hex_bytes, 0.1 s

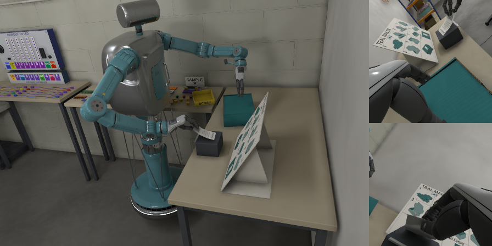R -29 682 1214, 79 59 19, 62 -76 -19, 0, tips 15 40 123, 21 49 125, 5 52 124. L 237 652 1530, -5 100 0, 6 0 100, 96, tips 15 12 123, 21 -106 124, 4 -106 125. Base. Camera 811, -6 47 88, 99 12 0

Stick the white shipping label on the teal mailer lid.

8228647AA800800800FFF8027C781780B81F80A800800800800800800800800800000800800800800800800800800800800800800
